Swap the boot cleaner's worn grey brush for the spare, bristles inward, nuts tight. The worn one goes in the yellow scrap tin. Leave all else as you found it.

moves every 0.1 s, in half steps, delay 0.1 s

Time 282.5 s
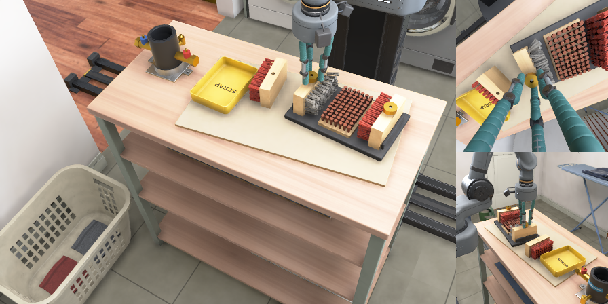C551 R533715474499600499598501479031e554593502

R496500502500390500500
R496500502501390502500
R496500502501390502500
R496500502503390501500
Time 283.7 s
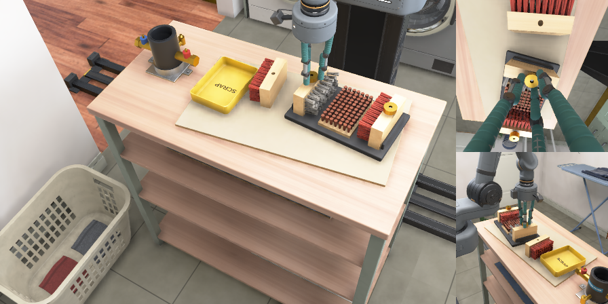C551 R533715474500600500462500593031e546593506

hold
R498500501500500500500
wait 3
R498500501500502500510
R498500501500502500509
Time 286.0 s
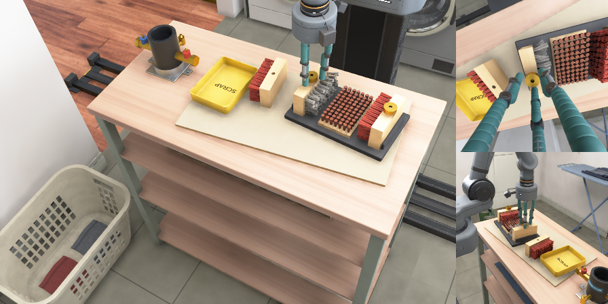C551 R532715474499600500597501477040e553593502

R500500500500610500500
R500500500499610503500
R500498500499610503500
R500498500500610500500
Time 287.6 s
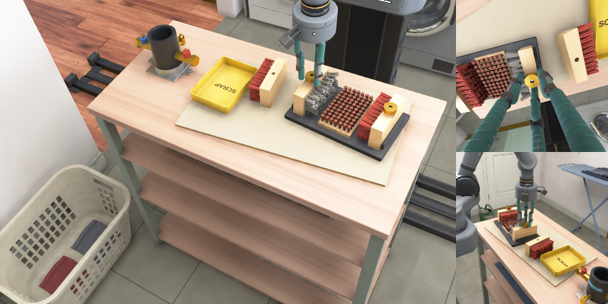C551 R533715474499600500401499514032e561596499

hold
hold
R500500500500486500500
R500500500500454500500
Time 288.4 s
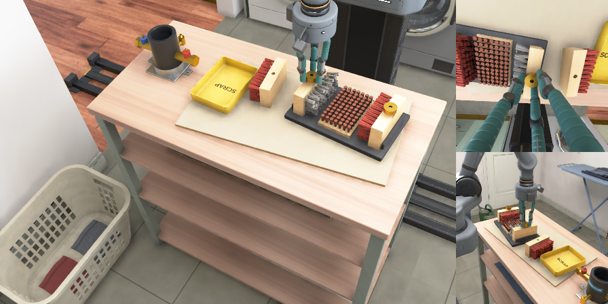C551 R533715474499600500407499464031e560595500

R500500500500390500500
R500500500500390500500
R500500500500388500500
R500500500502390499500
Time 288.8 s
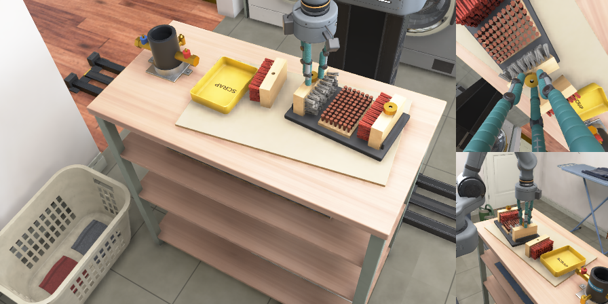C551 R533715474499600500465499406031e558594500

R500500500502390499500
R500500500500390500500
R500500500500390500500e496498502
R500500500500390500500
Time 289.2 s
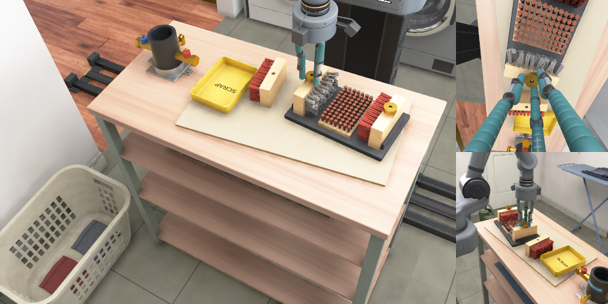C551 R533715474499600500546500411031e556593501

R500500500500390500500
R500500500502390499500
R498500501502390499500
R498500501502390499500
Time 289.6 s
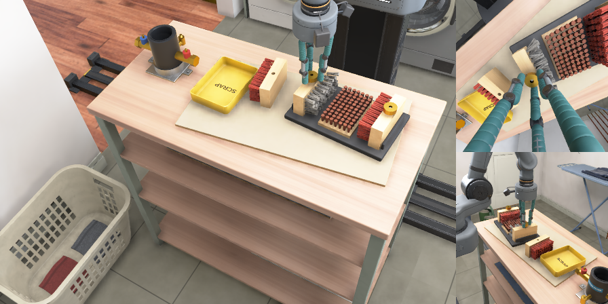C551 R533715474499600499597501474031e554593502

R498500501500388500500
R498500501500390500500
R498500501500390500500
R498500501501390502500
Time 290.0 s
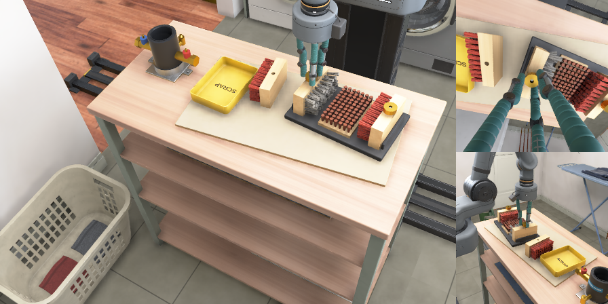C551 R533715474499600499584501555030e551593504

R498500501503390501500
R498500501503390501500
R498500501500394500500
R498500501500404500500
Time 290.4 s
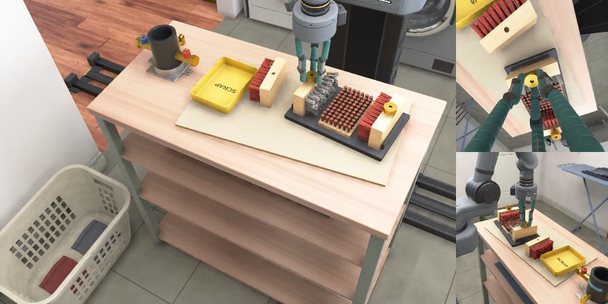C551 R533715474499600500515500599031e548593505

R498500501500426500500
R498500501500462500500
hold
hold
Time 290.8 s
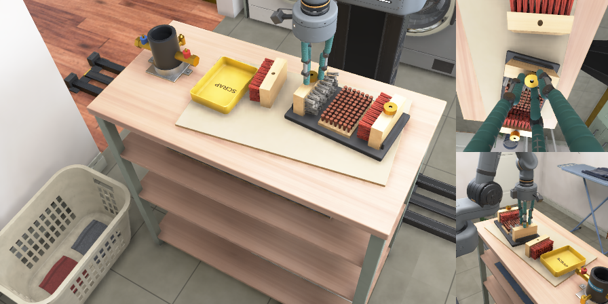C551 R533715474499600499463500593031e546593506

R498500501501500502510
R498500501501500502509
hold
hold
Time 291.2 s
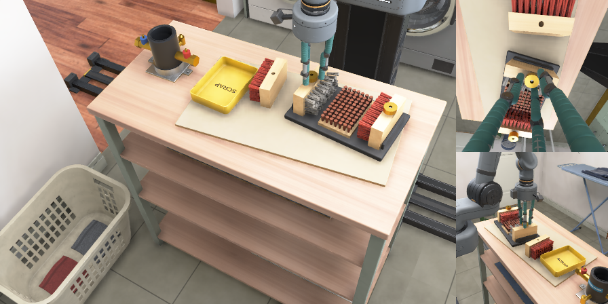C551 R533715474499600500462500593039e546593506

R500500500500504500500
R500500500500528500500
R500500500500562500500
R502500499500588500500
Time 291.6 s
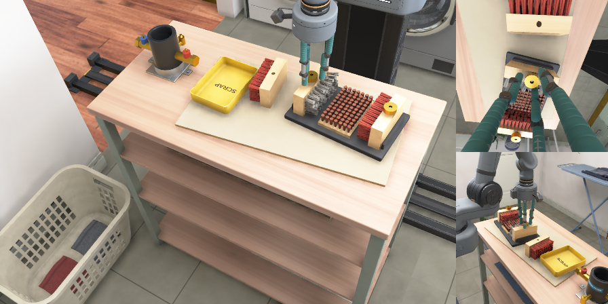C551 R533715474499600500470500596040e546593506

R502500499500602500500
R500500500500610500500
R499500498498610501500
R499500498498610501500e521500493
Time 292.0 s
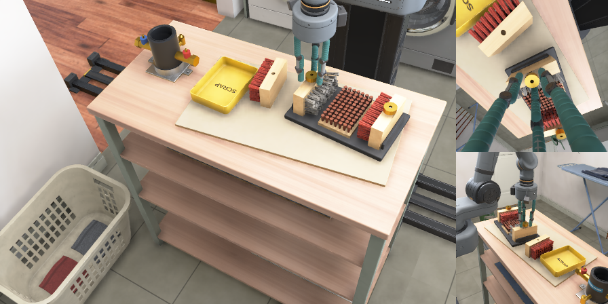C551 R533715474499600500543500590040e548593505

R500500500500610500500
R503500501500610500500
R500500500501610502500
R500500500501610502500
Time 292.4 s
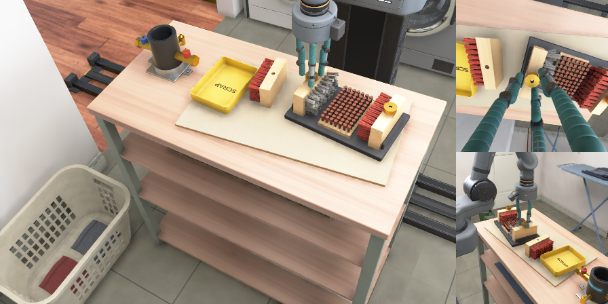C551 R533715474500600500596501528040e552593503

R500500500500608500500
R500500500500608500500
R500500500500610500500
R502500499499610503500
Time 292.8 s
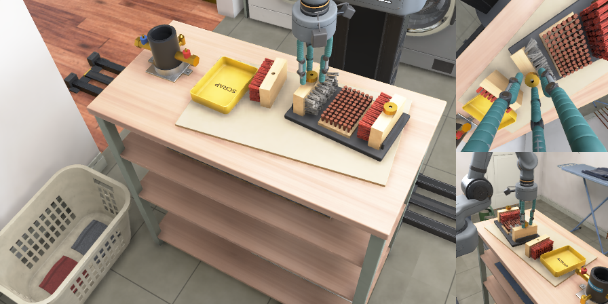C551 R533715474500600500586500448040e555593502

R502498499499610503500
R500498500500612500500
R498500501500610500500
R500502500500610500500
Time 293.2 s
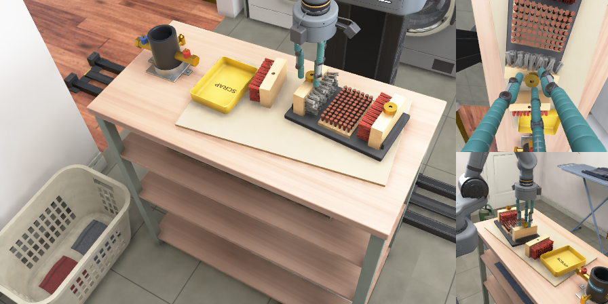C551 R533715474499600500518500402040e557594501

R502500499500610500500
R502500499501610502500
R500500500501610502500
R500500500500610500500
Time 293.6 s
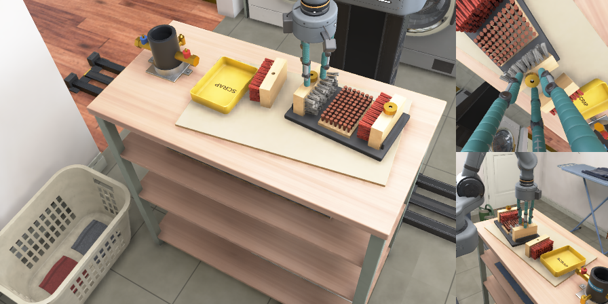C551 R533715474499600500439500420040e559595500

R500500500498608501500
R500500500501602502500
R500500500501588502486
R500500500500556500500
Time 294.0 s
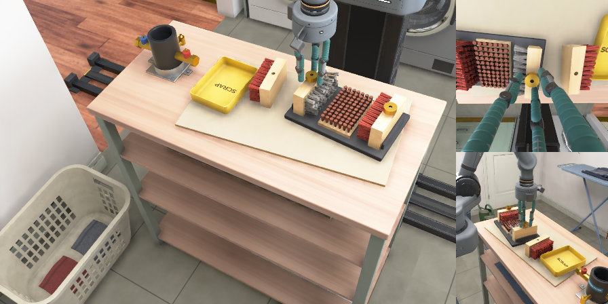C551 R533715474499600500401499489040e561595500

R500500500500522500500
hold
hold
hold
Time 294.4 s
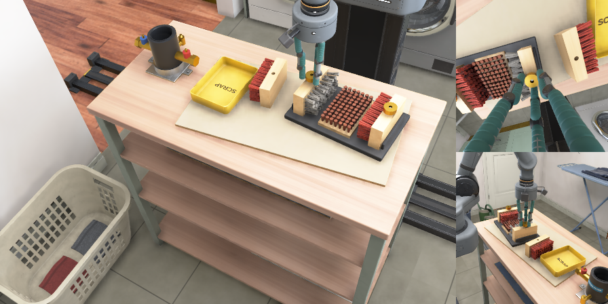C551 R533715474499600500401499515031e562596500

R500500500500496500500
R500500500500470500500
R500500500500438500500
R500500500500412500500
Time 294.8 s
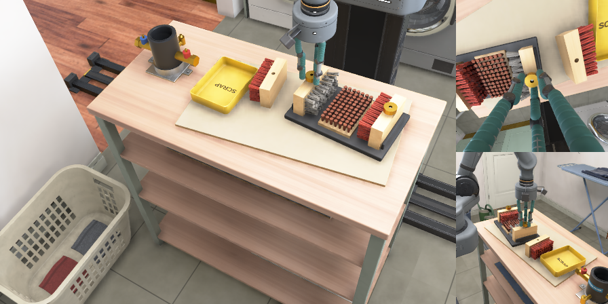C551 R533715474499600500400499505030e562596500

R500500500500398500500
R500500500500392500500
R500500500500390500500
R500500500502388499500
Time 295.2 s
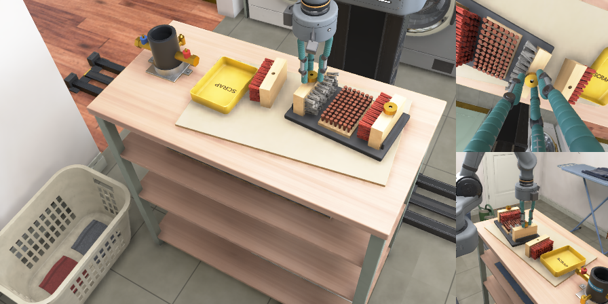C551 R533715474499600500422499437030e560595500

R500500500502390499500
R500500500500390500500
R500500500500388500500
R500500500502388499500
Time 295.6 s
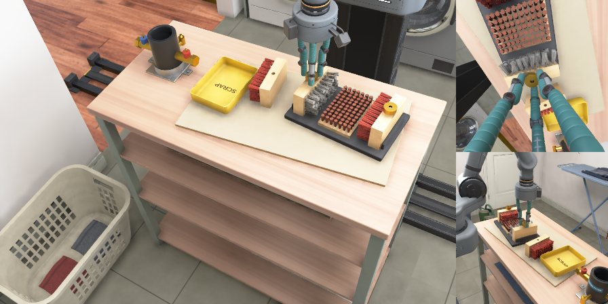C551 R533715474499600500495499400030e558594501

R500500500500390500500
R500500500500390500500
R500500500502390499500
R500500500502390499500
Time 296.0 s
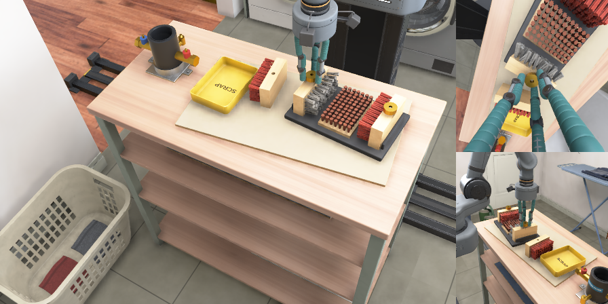C551 R533715474499600499571500430030e555593502

R500500500500390500500
R500500500500390500500
R500500500503388501500
R500500500501390502500e494500502
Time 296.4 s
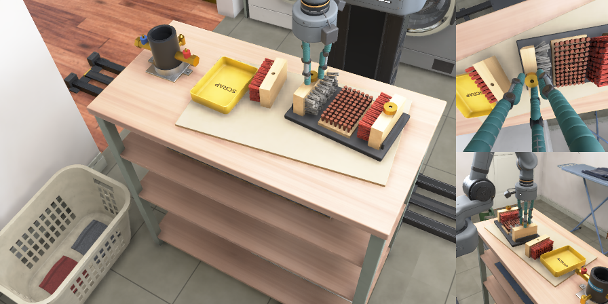C551 R533715474499600499600501505030e552593503

R500500500500390500500
R500500500502390499500
R498500501502390499500
R498500501500390500500
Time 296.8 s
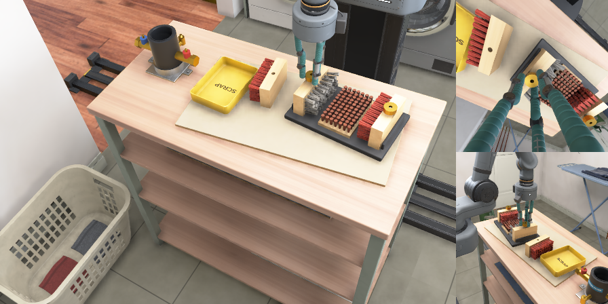C551 R533715474499600500563501578030e550593504

R498500501500390500500
R498500501501398502500
R498500501501414502500
R498500501500444500500
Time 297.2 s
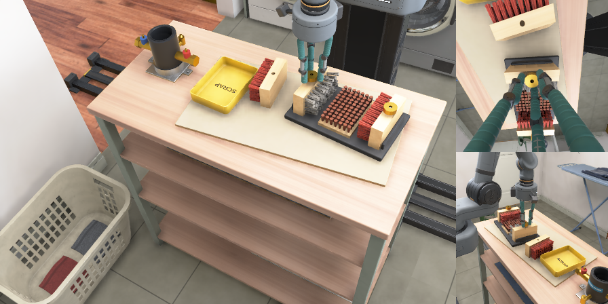C551 R533715474499600499486501599030e547593506

hold
hold
hold
R498500501501500502510
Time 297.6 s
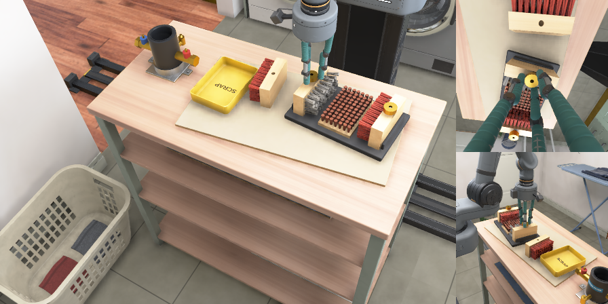C551 R533715474499600499462500593030e546593507

R498500501501500502509
hold
hold
R502500499500514500500
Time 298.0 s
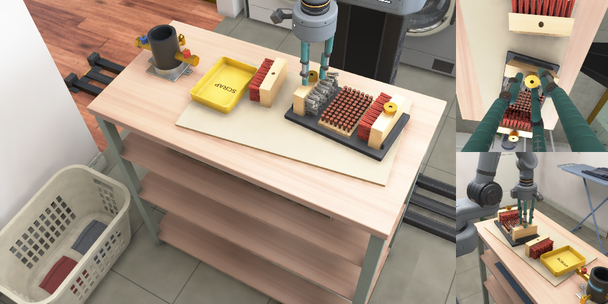C551 R533715474499600500462500593039e546593507

R502500499500546500500
R500500500500576500500
R500500500500596500500
R500500500500606500500
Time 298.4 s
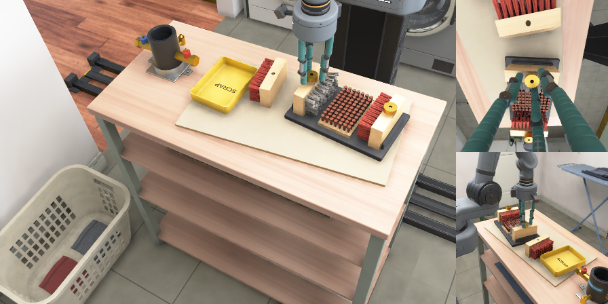C551 R533715474499600500493500600039e547593506

R500500500498610501500
R500500500498610501500e520500491
R502500499500610500500
R501500497500610500500
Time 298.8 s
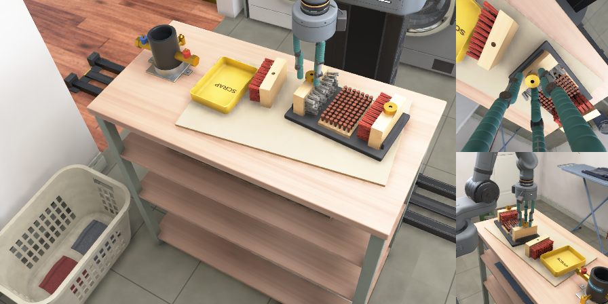C551 R533715474499600499569501573039e550593504

R499500498501608502500
R500500500500608500500
R501500502500610500500
R500500500501612502500
